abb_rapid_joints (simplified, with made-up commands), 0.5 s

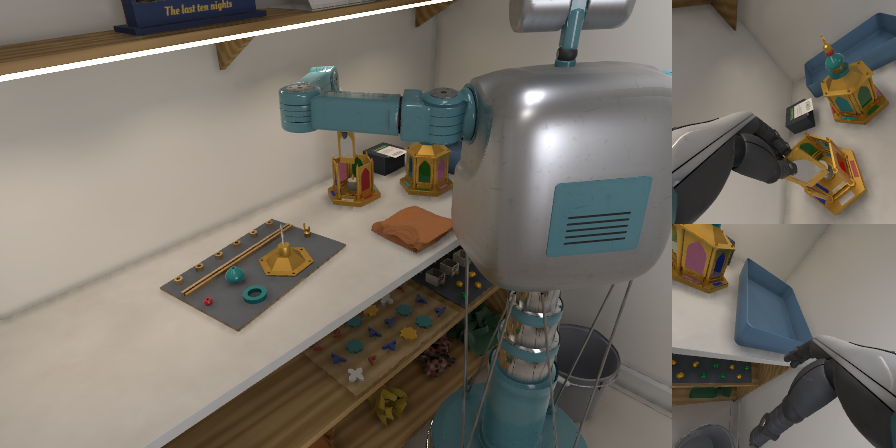R joints 10 26 -5 139 18 -101 23, 399 -253 142, 0 0 -100, 100 0 0, 96, tips 15 -12 123, 21 106 124, 4 106 125. L joints 102 75 -97 94 95 -49 -5, 532 398 244, 5 -2 -100, -92 39 -5, 1, tips 14 -39 125, 21 -55 125, 4 -55 125. Torso joints 349. Base. Camera -878 512 733, 87 -4 -50, -8 -100 -6
T_ROB_R: MoveAbsJ [9.9,25.6,-5.4,138.8,18.5,-101.3,22.8], v10, fine, tool0;
T_ROB_R: g_MoveTo 96.0;
T_ROB_R: Set_thumb [15.0,-12.0,123.1];
T_ROB_R: Set_index [21.2,105.6,124.3];
T_ROB_R: Set_middle [4.0,106.3,125.3];
T_ROB_L: MoveAbsJ [102.0,74.7,-97.3,94.4,94.9,-49.1,-4.9], v10, fine, tool0;
T_ROB_L: g_MoveTo 0.5;
T_ROB_L: Set_thumb [14.4,-39.5,124.7];
T_ROB_L: Set_index [21.1,-54.9,124.9];
T_ROB_L: Set_middle [3.9,-55.2,125.4];
Set_torso [349.0];
Set_base [0.0,0.0,0.0];

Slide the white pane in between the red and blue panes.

T_ROB_L: MoveAbsJ [98.5,74.3,-98.2,93.9,93.6,-44.7,-4.7], v60, fine, tool0;
T_ROB_L: g_MoveTo 0.0;
T_ROB_L: Set_thumb [14.9,-50.0,121.4];
T_ROB_L: Set_index [20.8,-48.8,122.8];
T_ROB_L: Set_middle [4.2,-50.8,123.4];
Set_base [-0.1,0.1,0.0];
